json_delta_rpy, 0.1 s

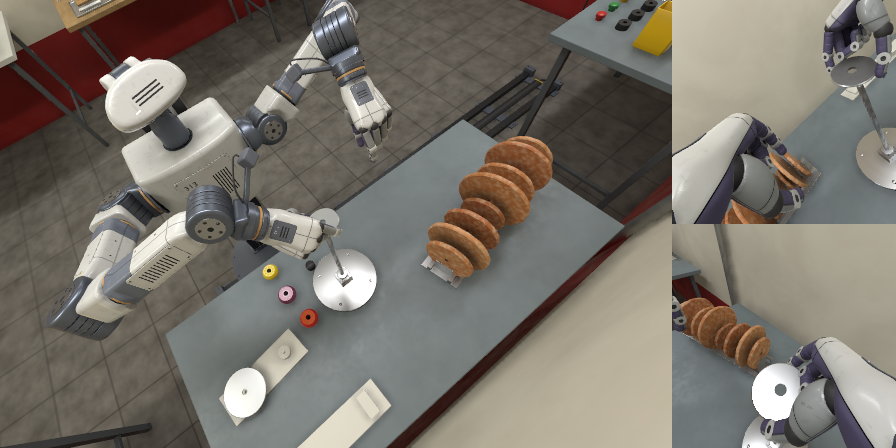R 500 147 1097, -23 48 -85, 91 42 0, 40, tips 15 9 125, 15 81 125, 6 45 62, -10 43 56, -22 42 51. L 429 324 1125, 14 -3 -99, -97 20 -14, 28, tips 15 -17 125, 15 -77 125, 7 -44 74, -10 -40 66, -21 -39 59. Base. Camera 796 65 1634, -45 17 -87, 59 80 -15

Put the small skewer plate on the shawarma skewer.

{"right": {"position": {"x": 0.3, "y": 0.0, "z": -1.0}, "rotation": {"roll": -0.2, "pitch": 0.1, "yaw": 0.0}, "grip": 0.25}}
